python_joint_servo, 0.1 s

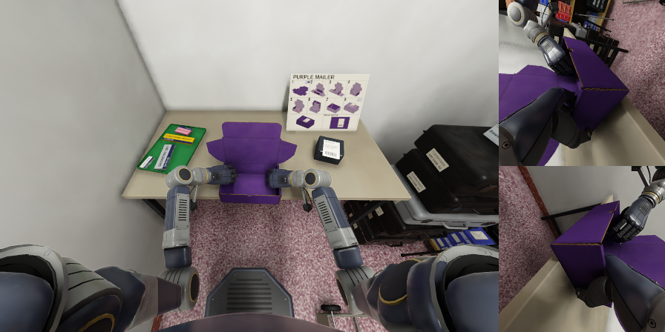R joints 49 17 -58 90 44 -63 -99, 518 -126 820, 61 -8 -79, 0 100 -10, 7, tips 11 37 124, 20 61 123, 4 59 124, -12 57 121, -28 65 109. L joints -22 12 29 92 38 -75 -111, 518 107 845, 61 -1 -79, -1 100 -3, 38, tips 15 -24 124, 22 -78 125, 4 -75 125, -12 -73 121, -28 -74 109. Torso joints 605. Base. Head 0 52. Camera 104 0 1459, 62 0 -79, 0 -100 0
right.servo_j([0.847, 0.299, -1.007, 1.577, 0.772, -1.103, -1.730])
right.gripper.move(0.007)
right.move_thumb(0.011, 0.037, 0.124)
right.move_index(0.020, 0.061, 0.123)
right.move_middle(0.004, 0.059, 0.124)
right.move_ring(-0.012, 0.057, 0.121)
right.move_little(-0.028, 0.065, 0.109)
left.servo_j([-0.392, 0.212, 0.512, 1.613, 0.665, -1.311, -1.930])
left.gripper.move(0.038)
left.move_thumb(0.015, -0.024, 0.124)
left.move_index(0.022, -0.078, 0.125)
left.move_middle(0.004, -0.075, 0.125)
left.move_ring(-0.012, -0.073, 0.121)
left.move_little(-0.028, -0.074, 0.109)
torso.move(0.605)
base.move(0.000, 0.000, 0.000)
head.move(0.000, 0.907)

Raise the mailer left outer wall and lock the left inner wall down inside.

right.servo_j([0.862, 0.278, -1.013, 1.541, 0.792, -1.072, -1.806])
right.gripper.move(0.000)
right.move_thumb(0.016, 0.047, 0.121)
right.move_index(0.021, 0.061, 0.124)
right.move_middle(0.004, 0.058, 0.124)
left.servo_j([-0.371, 0.237, 0.516, 1.562, 0.671, -1.311, -1.973])
left.gripper.move(0.031)
left.move_thumb(0.015, -0.027, 0.124)
left.move_index(0.021, -0.073, 0.125)
left.move_middle(0.004, -0.072, 0.125)
left.move_ring(-0.012, -0.070, 0.121)
left.move_little(-0.028, -0.071, 0.109)
torso.move(0.604)
head.move(0.001, 0.907)
